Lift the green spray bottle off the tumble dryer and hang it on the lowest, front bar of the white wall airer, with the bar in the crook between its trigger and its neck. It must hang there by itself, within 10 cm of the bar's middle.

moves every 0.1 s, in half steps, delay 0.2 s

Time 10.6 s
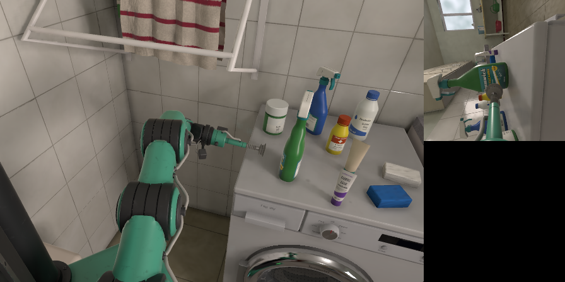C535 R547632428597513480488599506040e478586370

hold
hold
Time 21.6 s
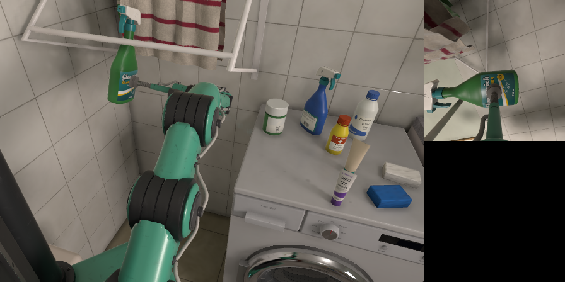C535 R443585448403490524485597481000e490564359

R496514485502500493500
R499518493504498492500
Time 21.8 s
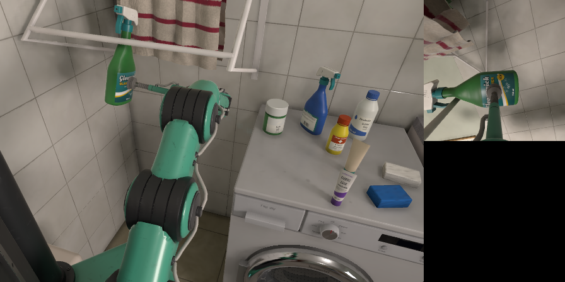C535 R442586444403490524485597481000e490561357

R503522498504498492500
R506522501504500492500
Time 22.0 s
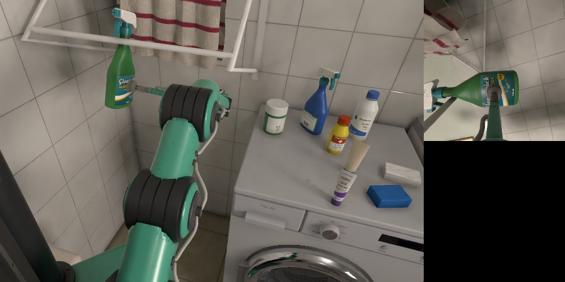C535 R442588443403493524488598481000e490559356

R507520499504502492500
R506520498504500492500
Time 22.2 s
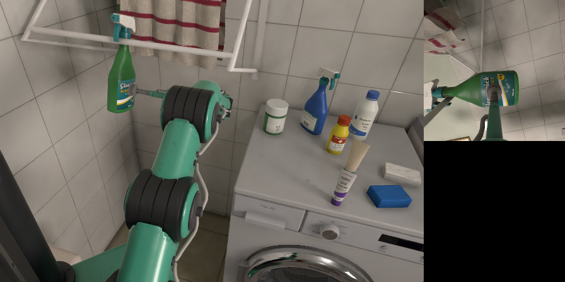C535 R443591443403496523492598482000e490560357

R504516499504500492500
R504514499504500492500
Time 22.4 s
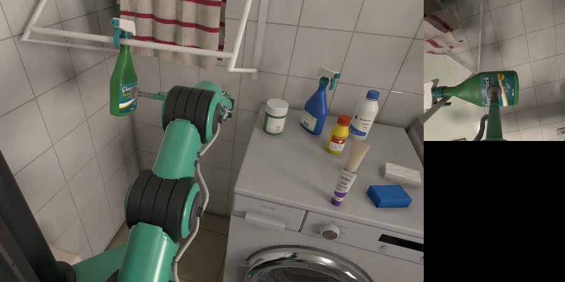C535 R444593443403499524495599484000e491560356

R503510498
R502508499503500498500
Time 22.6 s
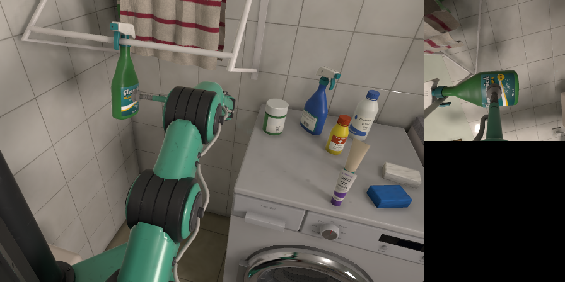C535 R445595443403502524499599485000e491561357

R500504500502500499500
hold
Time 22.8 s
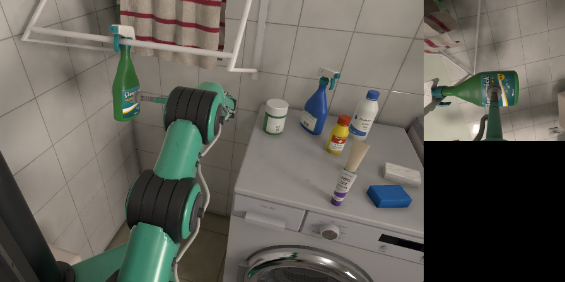C535 R446596443403503524500599486000e491561356

hold
hold
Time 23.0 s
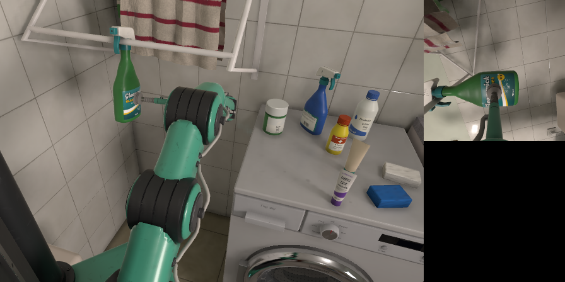C535 R446597443403504524501599486000e492561357

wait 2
R494498499
hold
R496498501
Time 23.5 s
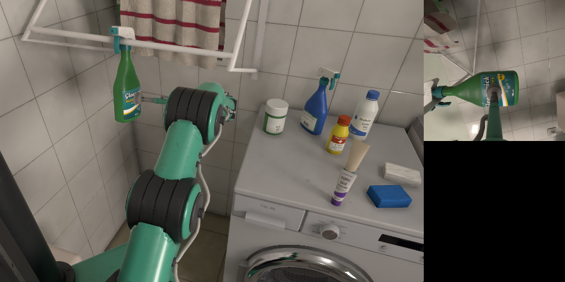C535 R446597443403504524501599486000e492561357

hold
hold
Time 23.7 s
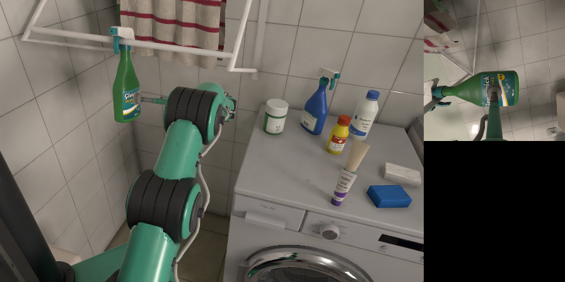C535 R446597443403504524501599486000e491561357

R497500500500500500530
hold
hold
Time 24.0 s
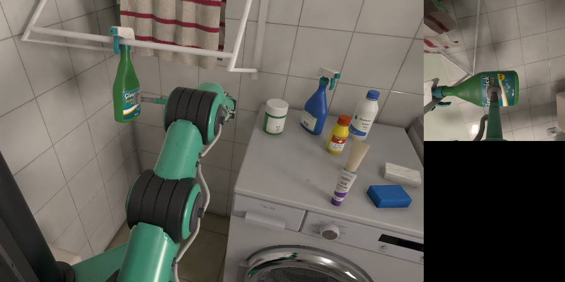C535 R446597443403504524501599486000e492561357

hold
R509504498
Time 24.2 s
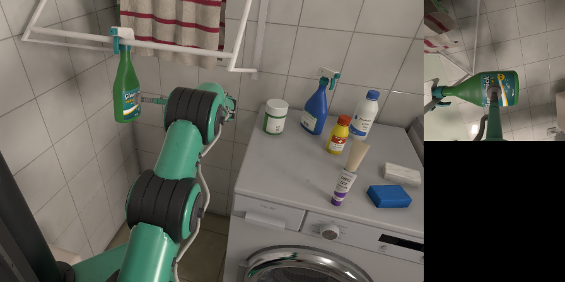C535 R446597443403504524501599486040e492561357

R518506494
R522506486
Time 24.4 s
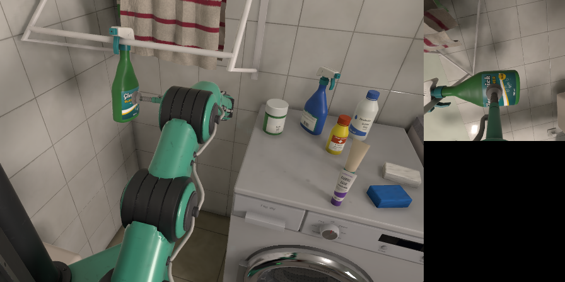C535 R444597443403504524501599486040e492561357

R526512477
R529514469
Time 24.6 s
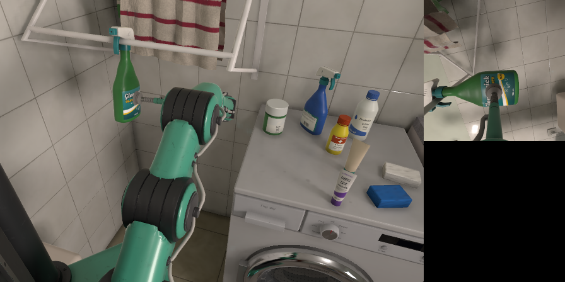C535 R446598443403504524501599486040e493562357

R529520457
R526522446
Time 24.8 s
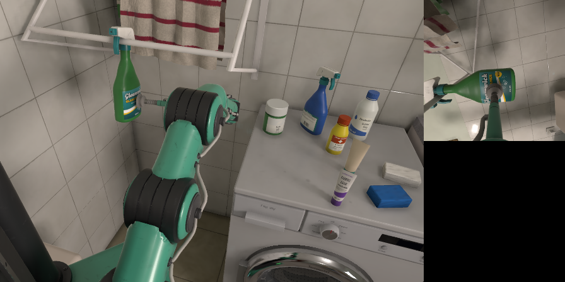C535 R449599441403504524501599486040e494561356

R520522444
R513518452
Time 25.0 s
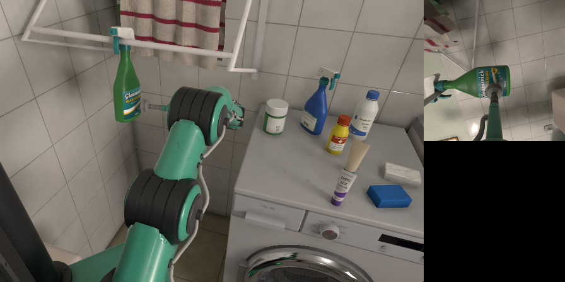C535 R453601437403504524501599486040e496560354

R508514461
R505508471
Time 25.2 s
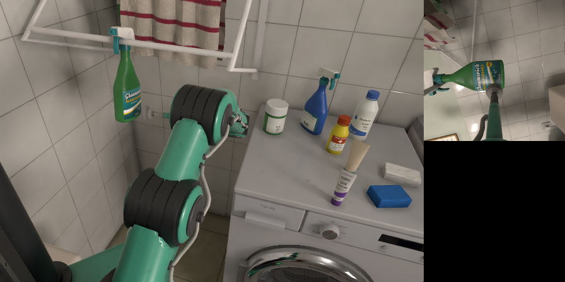C535 R455604431403504524500599486040e497558352

R502504483
hold
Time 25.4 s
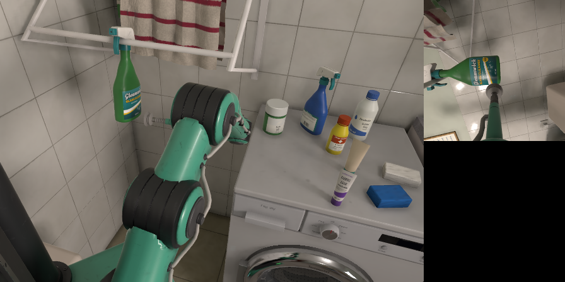C535 R456606427403504524501599486040e498556350

hold
hold
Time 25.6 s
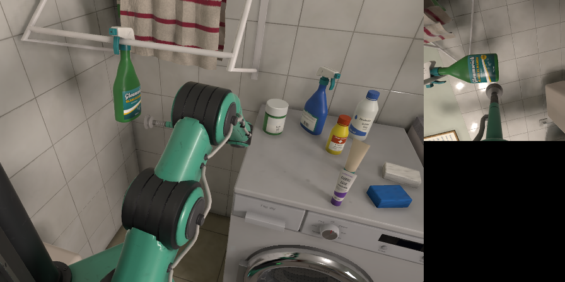C535 R456607425403504524501599486040e498556350

hold
R500498497
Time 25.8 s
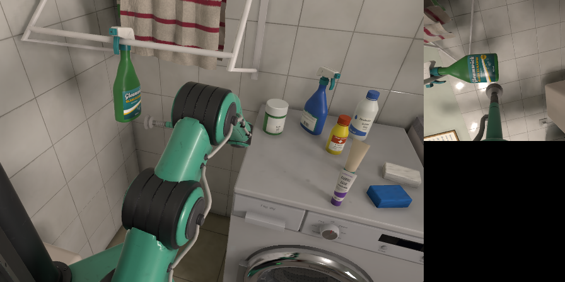C535 R456607425403504524501599486040e498556350

R503496495
hold
hold
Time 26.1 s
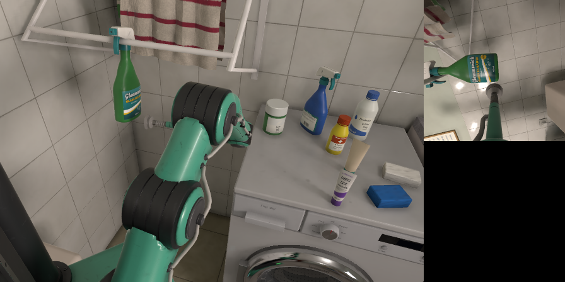C535 R456607425403504524501599486040e498556350

hold
hold
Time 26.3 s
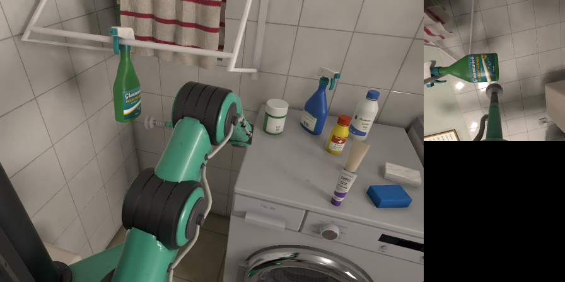C535 R457606425403504524501599486040e499556350

hold
hold
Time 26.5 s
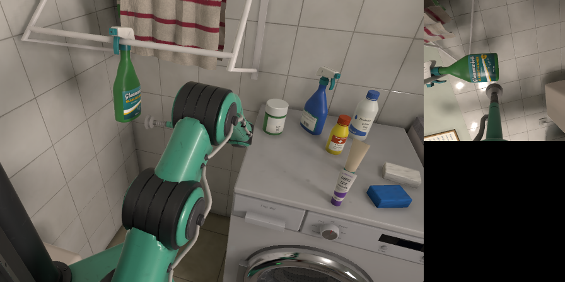C535 R457606425403504524501599486040e499556350

hold
hold
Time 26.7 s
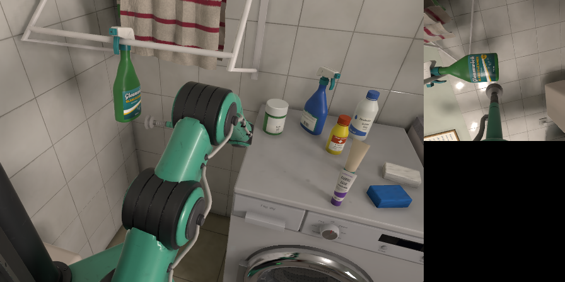C535 R457606425403504524501599486040e499556350

hold
hold
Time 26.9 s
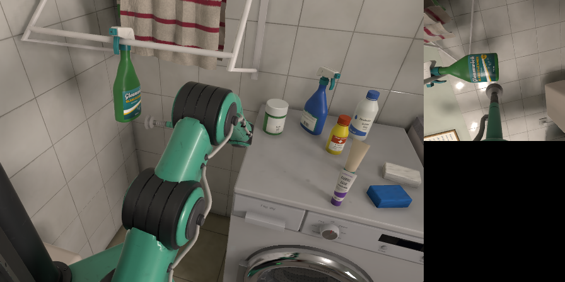C535 R457606425403504524501599486040e499556350

hold
hold
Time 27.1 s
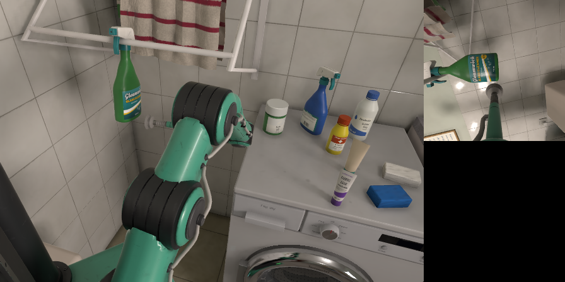C535 R457606425403504524501599486040e499556350

done
